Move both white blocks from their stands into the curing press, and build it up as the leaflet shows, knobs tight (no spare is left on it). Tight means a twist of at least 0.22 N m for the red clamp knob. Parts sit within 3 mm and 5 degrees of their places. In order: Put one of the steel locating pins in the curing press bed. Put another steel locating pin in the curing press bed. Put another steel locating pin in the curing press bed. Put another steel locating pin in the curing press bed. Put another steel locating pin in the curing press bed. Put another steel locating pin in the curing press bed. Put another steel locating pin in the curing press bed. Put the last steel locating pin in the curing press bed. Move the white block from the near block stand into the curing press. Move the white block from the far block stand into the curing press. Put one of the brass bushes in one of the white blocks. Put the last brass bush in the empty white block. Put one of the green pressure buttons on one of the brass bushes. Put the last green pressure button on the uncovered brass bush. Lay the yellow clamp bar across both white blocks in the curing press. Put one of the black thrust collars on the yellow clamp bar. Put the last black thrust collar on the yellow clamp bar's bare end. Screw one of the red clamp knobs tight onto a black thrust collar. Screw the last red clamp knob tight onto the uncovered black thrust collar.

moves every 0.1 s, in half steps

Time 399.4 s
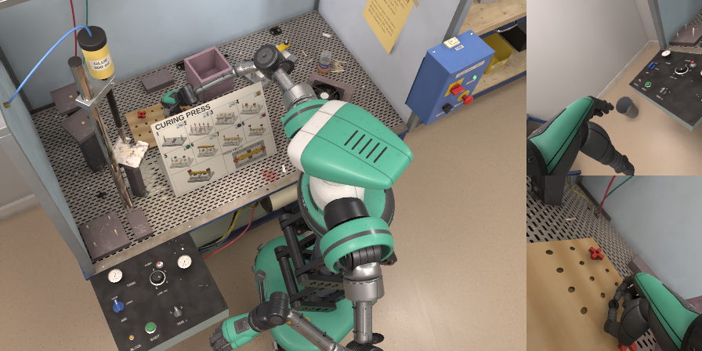C559 R423937575500600500425500566006t518531606i518561608m507544567r490540560l479540554e517846563 L493876344499600500597501526096t515512623i521394624m504394625r487393622l472396602e581880329

R507434505500498500500m500500497r500501498l500501498
R513412510500496500500
R527400517499494498500
R542398525499490498500t499504498m500501498r499501499l500501499e576480523
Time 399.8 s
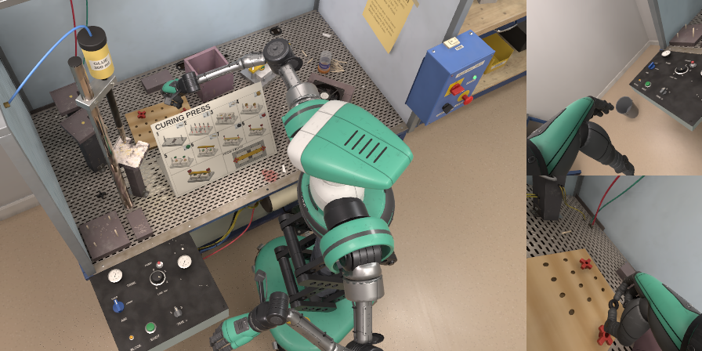C559 R425920576500600500423500564006t518532606i518561608m507544564r490541557l478541552e525842567 L493876344499600500597501526096t515512623i521394624m504394625r487393622l472396602e581880329

R558408535500486500500e587488521
R571422545500482500500
R583438551499478498500r500502499
R594458558499476498500
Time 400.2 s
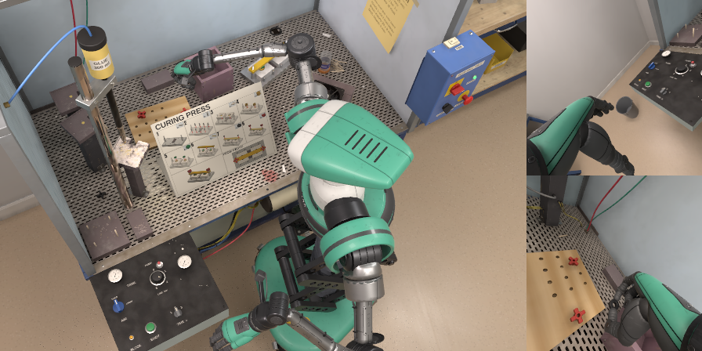C559 R439903585500600500416500554007t518532606i518561608m507545563r490542556l478541551e544839570 L493876344499600500597501526096t515512623i521394624m504394625r487393622l472396602e581880329

R595470559500476500500
R598482562500474500500e592498489
R600494562499474498500e584508485
R600504562497474500500e574516483
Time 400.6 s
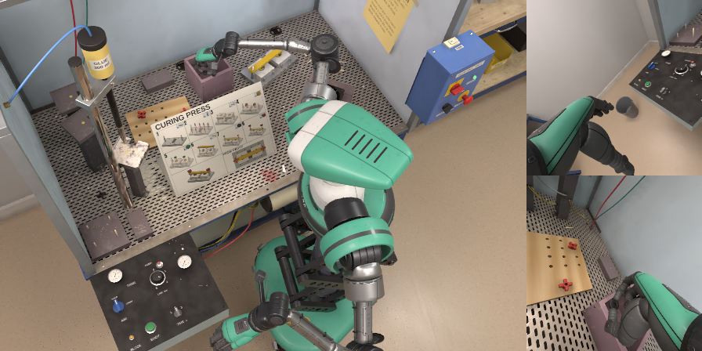C559 R459899597500600500408500539007t517532606i518561608m507545562r490543556l478541551e563838568 L493876344499600500597501526096t515512623i521394624m504394625r487393622l472396602e581880329

R599510564497474500500e563520482
R598520562500474500500e554528481
R596526561500476500500e543538483
R598532559502476499500
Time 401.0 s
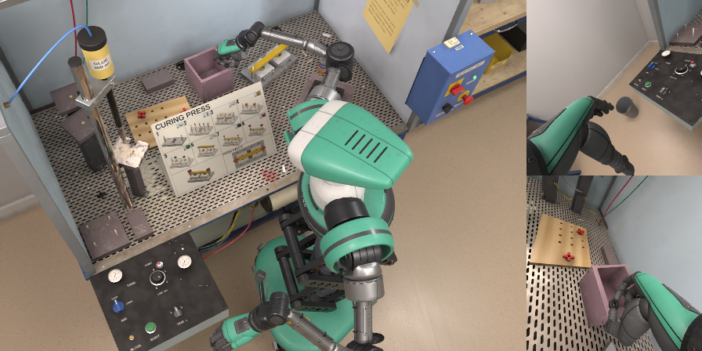C559 R476902608499600500403499524007t517532606i518561608m507545562r490543556l478541551e575844565 L493876344499600500597501526096t515512623i521394624m504394625r487393622l472396602e581880329

R593536556502476499500
R584538552500476500500
R570538544499480498500
R554534534499486498500
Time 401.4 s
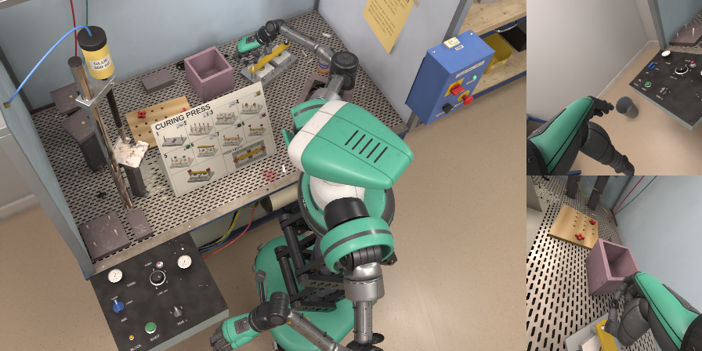C559 R494909619499600500400499508007t517532606i518561608m507545562r490543556l478541551e578852562 L493876344499600500597501526096t515512623i521394624m504394625r487393622l472396602e581880329

R536528522502490499500
R521524513
R511516507
R505508503
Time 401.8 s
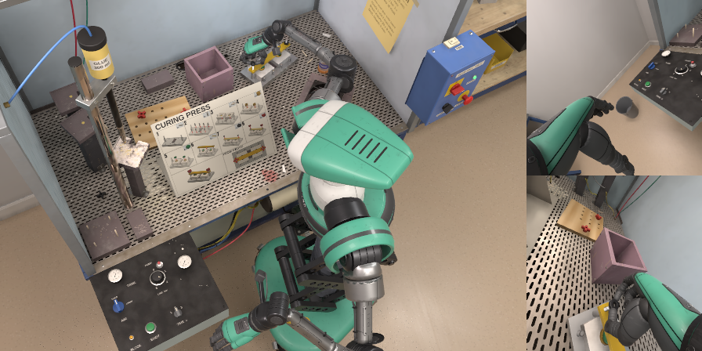C559 R501915624499600500400499502007t517532606i518561608m507545562r490543556l478541551e577855562 L493876344499600500597501526096t515512623i521394624m504394625r487393622l472396602e581880329

R501502502
hold
R500500500
R500500500500498500500
hold
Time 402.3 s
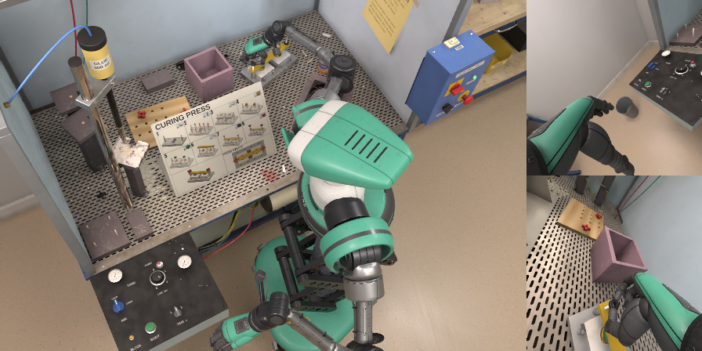C559 R501915624499600500400499502007t517532606i518561608m507545562r490543556l478541551e577855562 L493876344499600500597501526096t515512623i521394624m504394625r487393622l472396602e581880329

hold
R502502499
R502506499
R500508500
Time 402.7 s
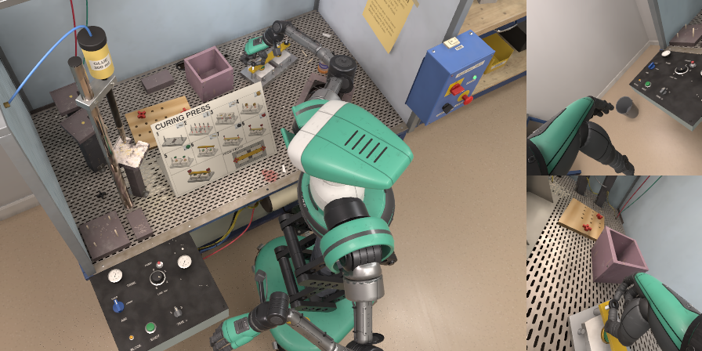C559 R501916624499600500400499501007t517532606i518561608m507545562r490543556l478541551e577855562 L493876344499600500597501526096t515512623i521394624m504394625r487393622l472396602e581880329

R497508503
R497508503
R500508500
hold
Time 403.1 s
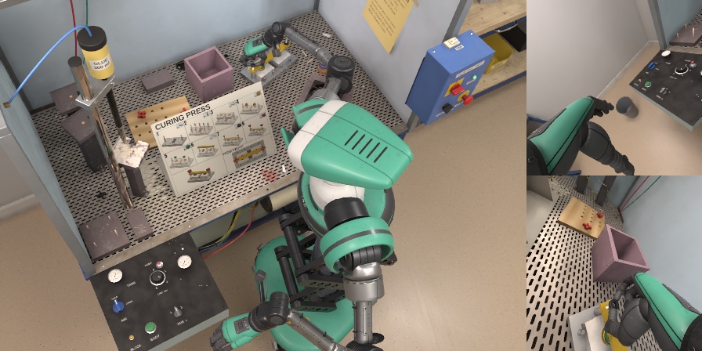C559 R501918624499600500400499501007t517532606i518561608m507545562r490543556l478541551e576856562 L493876344499600500597501526096t515512623i521394624m504394625r487393622l472396602e581880329

hold
hold
R500504500t501503499i501493497
R500510500
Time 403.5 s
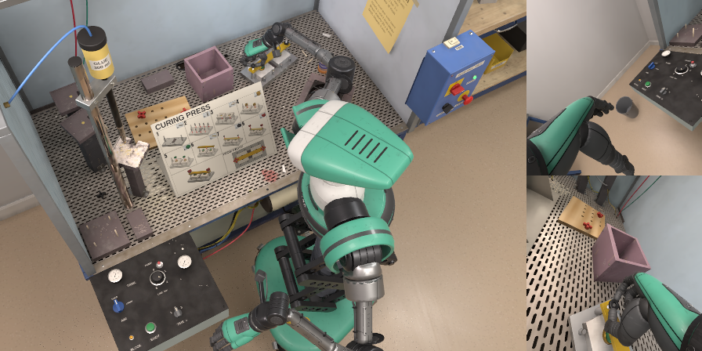C559 R501918624499600500400499501007t518532606i518561608m507545562r490543556l478541551e576856562 L493876344499600500597501526096t515512623i521394624m504394625r487393622l472396602e581880329

R500514500
R500514500
R500514500
R500512500t500503499i501495498
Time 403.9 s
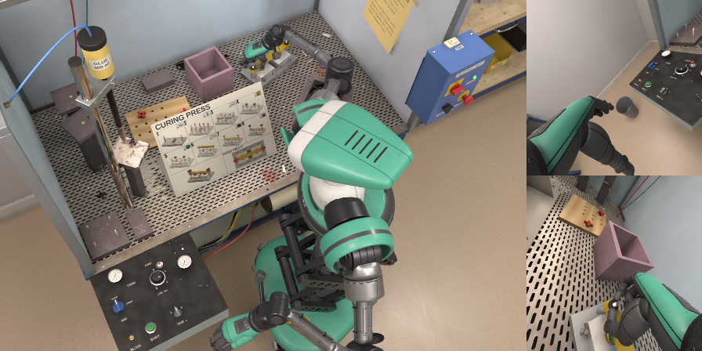C559 R501922624499600500400499501007t518531607i518561608m507545562r490543556l478541551e575857562 L493876344499600500597501526096t515512623i521394624m504394625r487393622l472396602e581880329

R500508500t500501499i500498499
Rt500499500i500501500
hold
Rt500498500i500502500
Rt500497500i500502500
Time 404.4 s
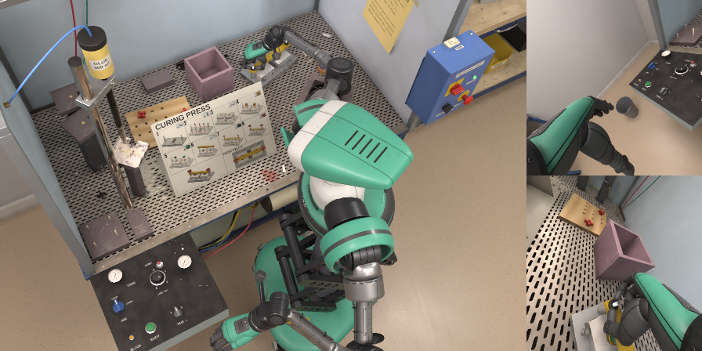C559 R501922624499600500400499501009t518530607i518563608m507545562r490543556l478541551e575858562 L493876344499600500597501526096t515512623i521394624m504394625r487393622l472396602e581880329

Rt499494500i499507500m500499502r500499501l500499501
Rm500499506r500499502l501498503
Rt499498500r500498506l501498505
Rm500500506r500499504
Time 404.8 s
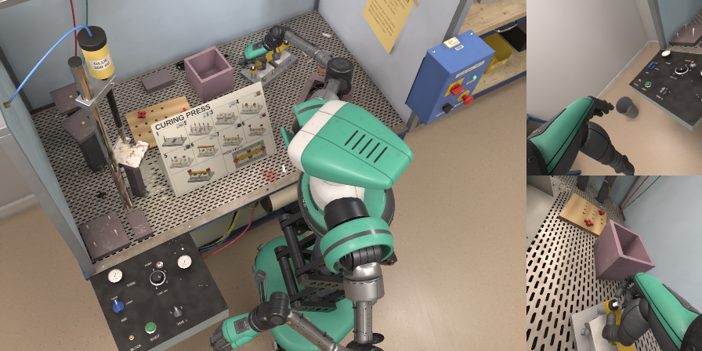C559 R501922624499600500400499501018t517524607i517569608m507544567r490541559l479539554e575858562 L493876344499600500597501526096t515512623i521394624m504394625r487393622l472396602e581880329

R500498500m499500506r500498504
R500488500i500499500r500498503l500500502
R500476500m500500503r500499503
R500464500l500500502
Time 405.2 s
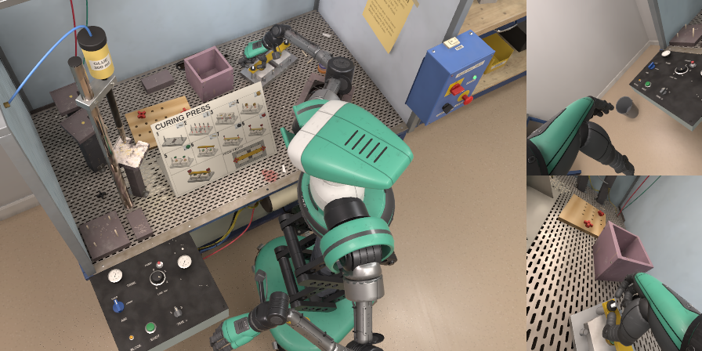C559 R501921624499600500400499501017t517525607i517569608m506544573r490539563l479539557e576857562 L493876344499600500597501526096t515512623i521394624m504394625r487393622l472396602e581880329

R500460500r500501502
R500470500l500500502
hold
R500498500
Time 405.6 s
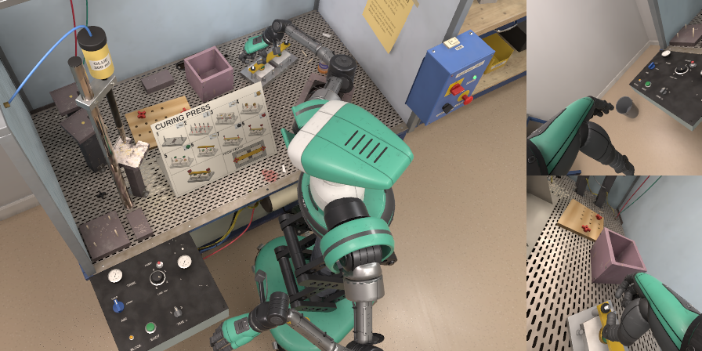C559 R501914624499600500400499501016t517525607i517569608m506544574r490540566l478539559e577854562 L493876344499600500597501526096t515512623i521394624m504394625r487393622l472396602e581880329

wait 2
Rt500499501i500502502
Rt500494508i498509510
Rt500481516i497522516
Rt500471515i499528513
